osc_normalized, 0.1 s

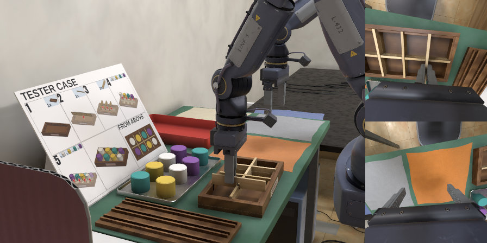R 412 -169 129, 0 0 -100, 0 100 0, 110. L 381 225 53, 0 0 -100, -14 99 0, 5. Base. Camera -7 1102 472, 48 -83 -28, -87 -50 -2

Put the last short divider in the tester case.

[0.000, 0.000, 0.000, 0.000, 0.000, 0.000, -1.00, 0.001, 0.003, -0.008, 0.000, 0.000, 0.000, 0.99, 0.000, 0.000, 0.000]
